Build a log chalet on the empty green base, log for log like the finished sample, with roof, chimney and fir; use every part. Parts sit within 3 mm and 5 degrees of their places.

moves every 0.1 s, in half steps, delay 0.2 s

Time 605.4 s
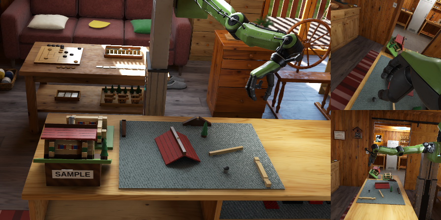C529 R604667589502596473400500491027t515526624i524567625m507568625r490540566e586625668

B523500500
B516500500
B509500500
hold
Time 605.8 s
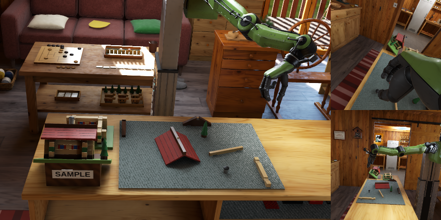C529 R616667590502596473400500490027t515526624i524567625m507568625r490540566e599625669

hold
hold
hold
hold
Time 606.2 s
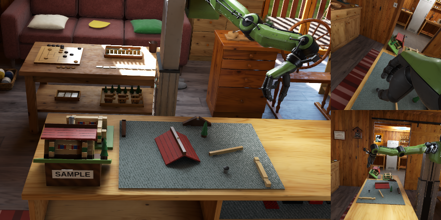C529 R617667591502596473400500490027t515526624i524567625m507568625r490540566e602625669

R513516505
R521534508499500499500
R521544508499498499500
R515540505497498500500
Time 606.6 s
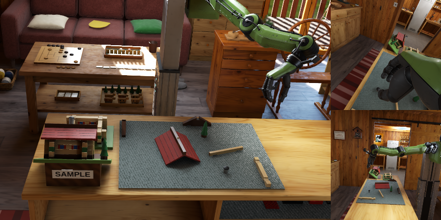C529 R618669591503596473400500490027t515526624i524567625m507568625r490540566e602625669

R510526505
hold
hold
hold
